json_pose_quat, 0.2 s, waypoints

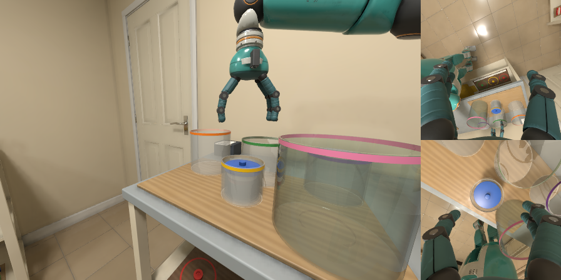R 422 -332 1084, -1 -2 -100, -51 -86 2, 110, tips 0 -65 146, 12 63 147, -12 63 147. L 388 268 1271, 0 0 -100, 100 -8 0, 126, tips 0 75 145, 12 -74 147, -12 -74 147. Base. Head -35 10. Camera 184 -53 1085, 81 -57 -18, -57 -82 0
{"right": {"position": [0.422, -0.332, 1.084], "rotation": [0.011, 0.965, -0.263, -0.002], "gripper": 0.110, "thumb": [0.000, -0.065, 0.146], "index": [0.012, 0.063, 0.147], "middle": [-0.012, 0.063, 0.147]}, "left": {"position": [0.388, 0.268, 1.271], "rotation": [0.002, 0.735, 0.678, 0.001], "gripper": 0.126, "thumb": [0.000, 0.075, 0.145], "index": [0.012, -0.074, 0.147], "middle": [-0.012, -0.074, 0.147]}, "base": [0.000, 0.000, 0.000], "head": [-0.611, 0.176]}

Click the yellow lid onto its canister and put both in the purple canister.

{"right": {"position": [0.406, -0.374, 1.077], "rotation": [0.015, 0.965, -0.263, -0.003], "gripper": 0.095, "thumb": [0.000, -0.058, 0.146], "index": [0.012, 0.052, 0.147], "middle": [-0.012, 0.052, 0.147]}}
